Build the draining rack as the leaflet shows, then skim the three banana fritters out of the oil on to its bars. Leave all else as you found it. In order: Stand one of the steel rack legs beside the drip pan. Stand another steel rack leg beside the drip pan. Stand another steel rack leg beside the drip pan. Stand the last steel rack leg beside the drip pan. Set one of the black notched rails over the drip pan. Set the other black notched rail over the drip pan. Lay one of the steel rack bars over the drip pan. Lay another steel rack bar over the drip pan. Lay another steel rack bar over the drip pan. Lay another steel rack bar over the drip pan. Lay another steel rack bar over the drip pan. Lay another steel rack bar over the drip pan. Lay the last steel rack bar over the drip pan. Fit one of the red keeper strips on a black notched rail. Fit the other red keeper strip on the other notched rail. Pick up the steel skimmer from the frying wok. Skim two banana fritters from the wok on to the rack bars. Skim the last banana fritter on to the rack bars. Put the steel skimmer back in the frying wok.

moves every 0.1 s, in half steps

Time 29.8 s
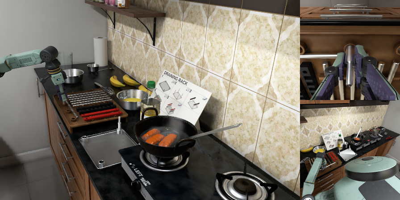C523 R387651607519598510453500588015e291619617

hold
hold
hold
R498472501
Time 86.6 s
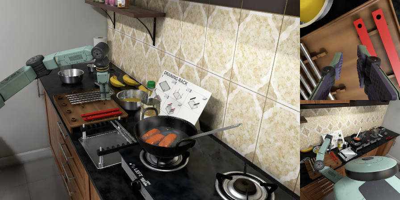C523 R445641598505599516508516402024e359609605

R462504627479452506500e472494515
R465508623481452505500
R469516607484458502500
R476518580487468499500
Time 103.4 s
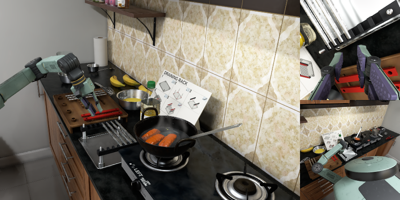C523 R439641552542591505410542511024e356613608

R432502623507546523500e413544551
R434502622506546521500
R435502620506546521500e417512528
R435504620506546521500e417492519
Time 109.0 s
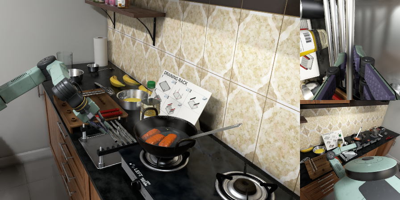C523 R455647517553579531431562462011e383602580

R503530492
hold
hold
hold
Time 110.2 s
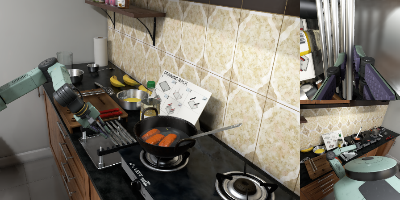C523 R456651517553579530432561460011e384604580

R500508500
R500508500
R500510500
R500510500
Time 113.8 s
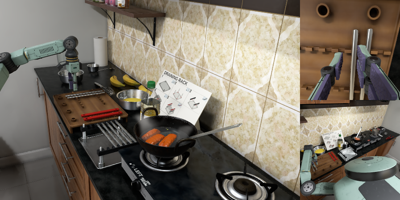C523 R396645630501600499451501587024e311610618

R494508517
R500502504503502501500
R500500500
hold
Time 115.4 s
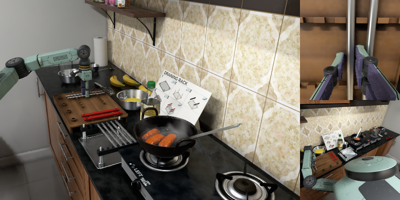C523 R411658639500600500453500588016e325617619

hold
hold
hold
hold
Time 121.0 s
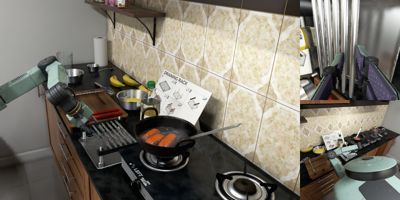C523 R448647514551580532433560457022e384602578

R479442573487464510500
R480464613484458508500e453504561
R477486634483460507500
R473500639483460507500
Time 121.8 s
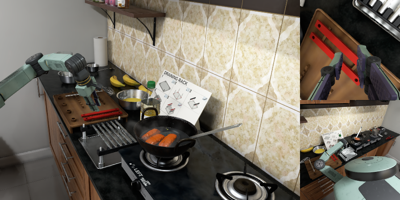C523 R438641565524592531465538414024e360606603

R474500637483460507500e431510542
R474502637483460507500e431494531
R473500639483460507500e437494525
R474500637483462505500
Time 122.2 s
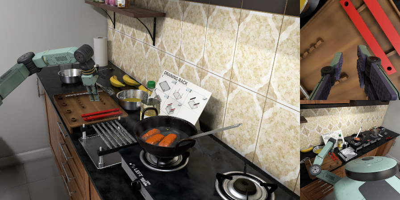C523 R433641594512596524490525404024e346607611

R475500639483460505500
R474500637483460507500
R474500637483460507500
R475502634485462506500
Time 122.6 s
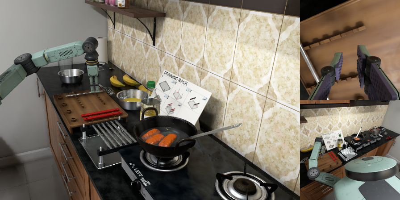C523 R427641622503599513517512402024e340610614

R475504634484462504500
R479510626486464503500
R479516618487466501500
R486518591491472499500
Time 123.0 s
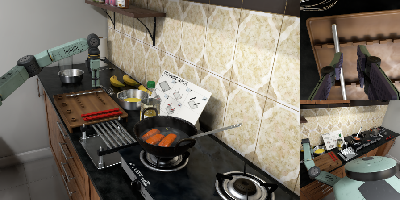C523 R422643648499600501541501409024e344611613

R490516562495480498500
R498510529
R500506511
hold
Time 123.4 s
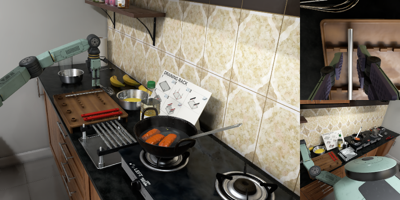C523 R421645654500600499547500411024e346613613

hold
R482508488502500499495
R460520475e426500525
R435536465e396506530
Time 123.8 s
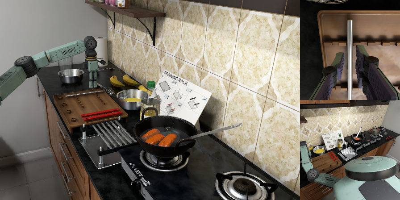C523 R416648650500600501547501411019e339613615

R429546461500498500500
R448550471
R472542483
R491526493
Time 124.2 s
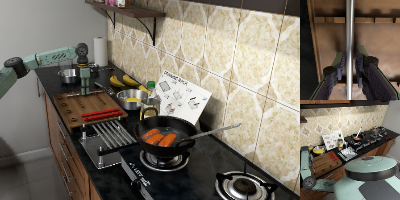C523 R407657645500600501547501412019e323617619

hold
hold
R500500500500500500487
hold
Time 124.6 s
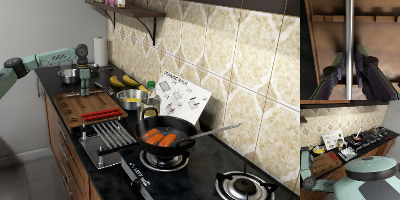C523 R407657645500600501547501412017e323617619

hold
hold
hold
hold
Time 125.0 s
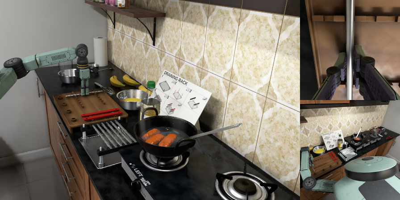C523 R407658645500600501547501412011e323617619

hold
hold
R502472499
R502442495500504500500
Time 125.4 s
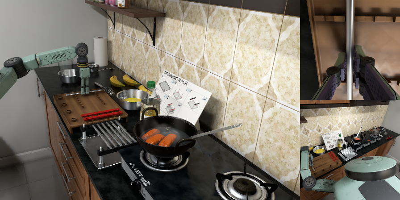C523 R407654645500600501547501412011e323617619

R508420476507518502500
R516422447515534500500
R526448408519542499500
R535478377520542496500
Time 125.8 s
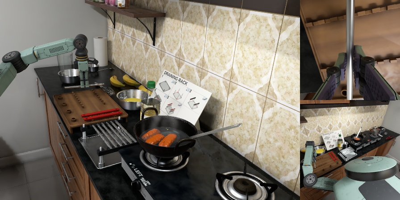C523 R411641632502599511525511404011e324608616

R539500364517540495500
R540502360517542493500
R540500362517542493500
R542500359517542493500
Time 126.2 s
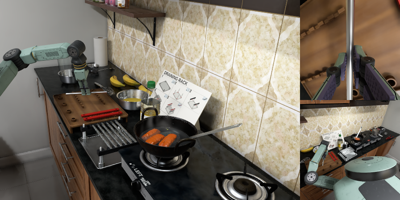C523 R419641603511597523498524403011e327604615

R542502361517542493500e554486483
R542502359517542493500e563486480
R542500359519542493500
R540500362519542493500e577482466
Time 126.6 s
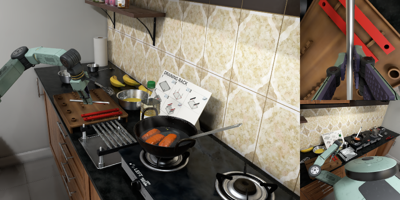C523 R428641575523592531471537412011e340600610

R540502362517542493500e594506465
R542500359517542493500e601506456
R542500361517542493500e593490442
R540500360519542493500e589484431
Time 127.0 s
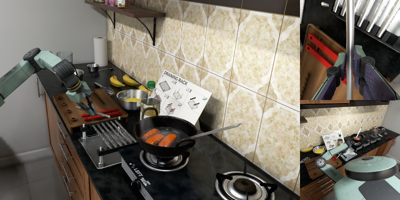C523 R436642546537587534449549430011e359599600

R540500360519542493500e598508427
R539502364519542493500e592510423
R538510367517540493500e580502419
R534518384515534494500e561496425
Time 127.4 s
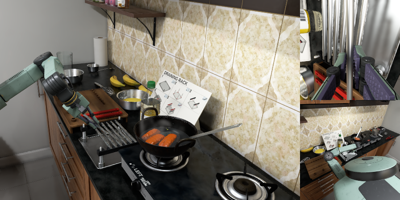C523 R444643518550580532434560454011e378599584

R523532422509524496500
R512542465503512497500
R503530492
R500514500
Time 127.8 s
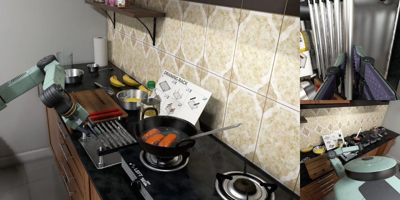C523 R446649510554578530432562461011e384601577

hold
hold
hold
hold
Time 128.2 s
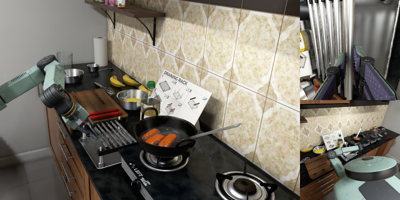C523 R446649511554578530432562461011e384601577

hold
R499502503501500502500
R497506503
R499508503
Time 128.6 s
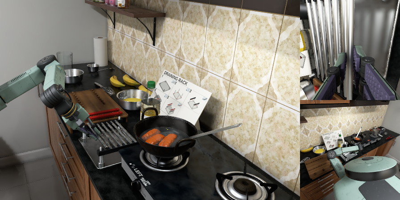C523 R446650511553579531432561461011e384601578

R500508500
R500508500
R500508500
R500508500
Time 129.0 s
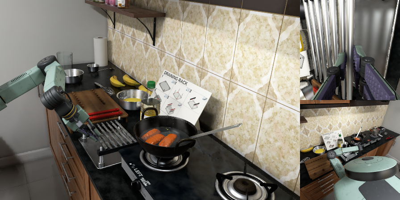C523 R446652511553579530432562461011e384602578

R500508500
R500510500
R500508500
hold
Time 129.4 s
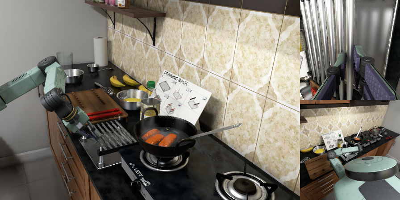C523 R446654511553579530431562461011e384602578

hold
hold
R500500500500500500510
R500500500500500500508
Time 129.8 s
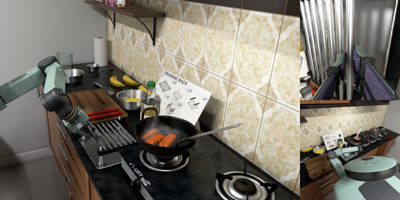C523 R446654511553579530431561461012e384602578

hold
hold
R495486498501504502500
R486462492500510504500
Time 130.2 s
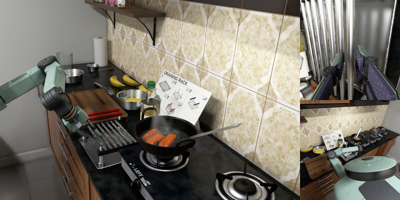C523 R445652511553579530430561462019e384602578

R482444498497524510513
R485438517496542517500
R488454547498554522500
R485476577503558525500e444542586
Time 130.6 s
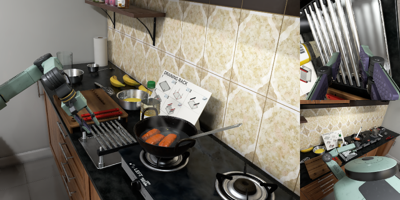C523 R442641516549586513415551485032e376602587

R483496593506558526500e443554585
R481502600508558525500e445556573
R479502600508558525500
R478502603508558527500
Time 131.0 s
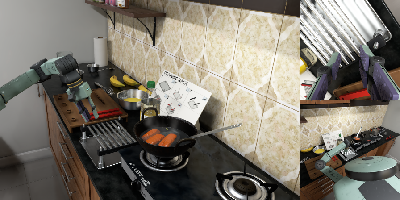C523 R438641537536593499410535525032e365613603

R479502600508558527500
R480502602508558527500e456500526
R479502600508558525500e453476518
R479502600509558524500e461472511
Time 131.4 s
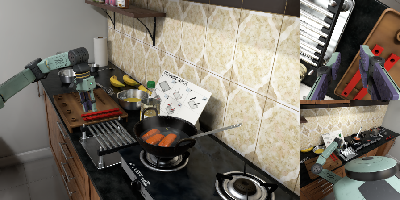C523 R433641557517598493423518561032e355614609

R480508596511556523500e472478506
R481514593512556521500e477476502
R485514577512546515500e484484502
R488514556513534510500
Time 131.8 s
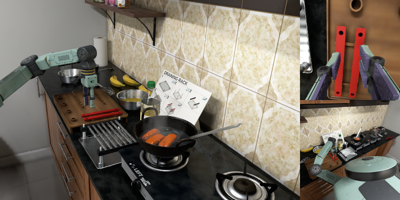C523 R430644575502600497448504585032e350611611

R493510533509520505500
hold
hold
R500500500
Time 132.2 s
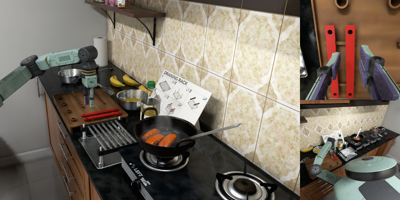C523 R429645578500600500453500588032e349611611

hold
R509508505500500500495
R524518512
R542534520501500502500e523500489
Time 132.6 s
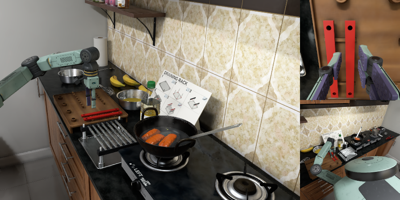C523 R432647580500600500453500588027e351612611

R554546528e526494485
R546548525e523500489
R527544515
R510532505
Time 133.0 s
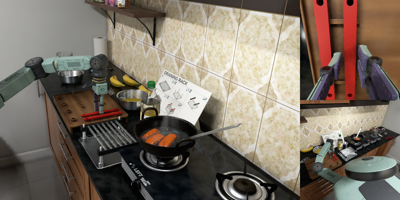C523 R440656584499600500453500589027e355612608

R503516501
hold
hold
R500498500502500499483
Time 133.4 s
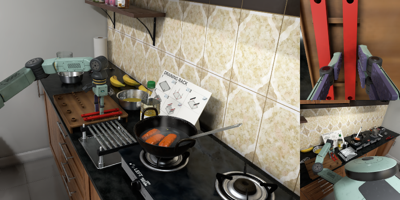C523 R440658584500600500453500589027e355613609

hold
hold
hold
hold
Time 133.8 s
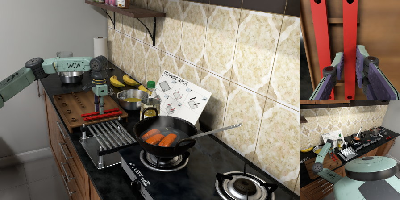C523 R440657584500600501453499589019e355613609

hold
hold
hold
R500478500
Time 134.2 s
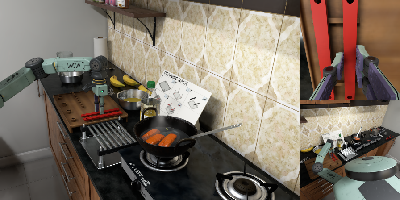C523 R440657584500600501453499589019e355613609

R501452497
R502422489500498500500
R506416472
R513442435500498500500
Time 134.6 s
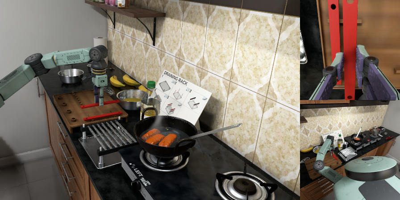C523 R441642580500600501452499588019e357607605

R520478398500498500500
R525498377500498500500
R525500377
R522500386498498501500
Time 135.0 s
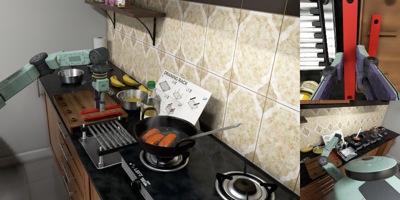C523 R446641556500600501451499587019e367603597

R520504398
R516514431
R509522462
R503520486499498498500
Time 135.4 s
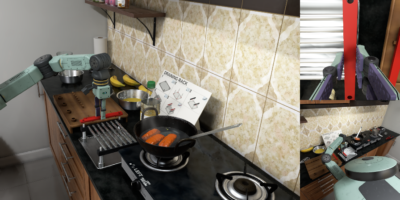C523 R449644543499600501451499587019e375604590

hold
hold
hold
hold
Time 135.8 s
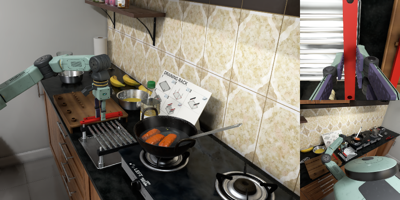C523 R449645543500600501450500587019e375604590

R499502503
R499504503498502501500
R501506502
R502506499
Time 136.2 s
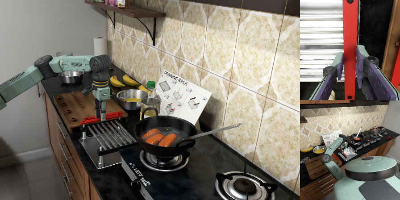C523 R449646543500600500451500587019e375605591

R500508500
R500508500
R500508500
R500508500
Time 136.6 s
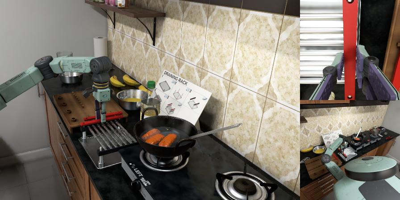C523 R449647543500600500451500587019e375606591

R500508500
R500508500
R500508500
R500508500
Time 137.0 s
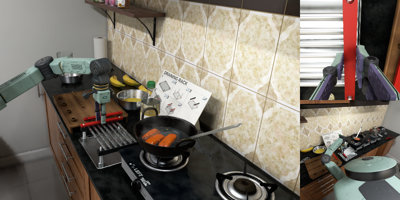C523 R449649543500600500451500587019e375606592

hold
R500502500
hold
hold
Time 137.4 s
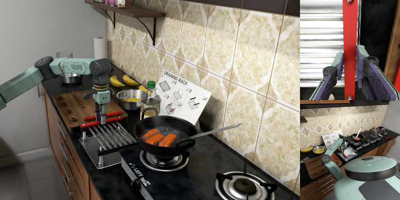C523 R449650543500600500451500587019e375607592

R500502500500500500510
hold
R500500500
hold
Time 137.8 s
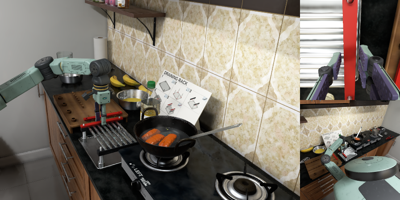C523 R449650543500600500451500587029e375607592

R497488503
R494468511
R480460536500500500503
R459466572500502500500
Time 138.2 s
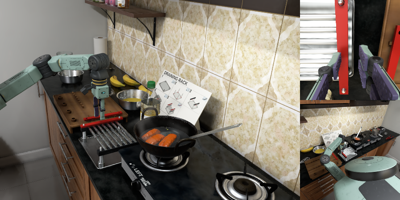C523 R446644548500600500451500587031e373605593

R447484596
R445500597501504502500
R455510578e440506543
R469514557
